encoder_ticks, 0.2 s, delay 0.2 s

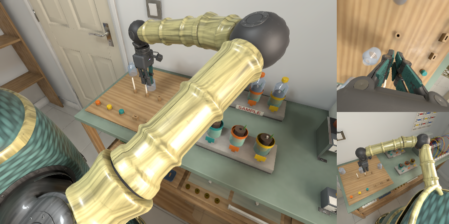R joints 113 18 73 105 109 76 -17, 646 109 113, 0 -1 -100, -99 -14 0, 7. Torso joints 560. Camera 120 -429 627, 56 45 -70, 59 -81 -5
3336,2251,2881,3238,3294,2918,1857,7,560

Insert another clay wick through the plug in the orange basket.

3348,2252,2890,3233,3308,2931,1852,6,560
